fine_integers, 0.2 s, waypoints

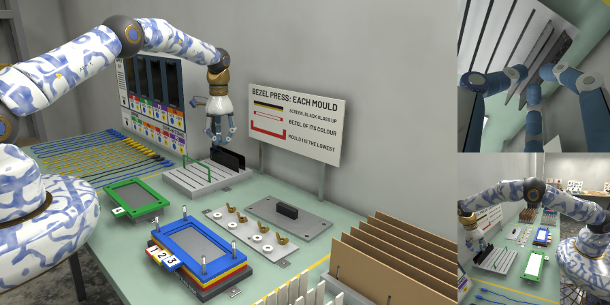R 658 183 111, -1 0 -100, 100 9 -1, 16, tips 0 -16 146, 14 8 146, -13 8 146. Base. Camera 96 -732 473, 51 78 -35, 83 -55 -2
65835,18290,11082,-21188,-23086,32,1556,0,-1567,14619,1396,769,14603,-1346,815,14643,0,0,0

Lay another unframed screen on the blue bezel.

65927,18204,11130,-21190,-23085,34,1525,0,-1552,14613,1409,767,14599,-1315,830,14657,-8,-3,0
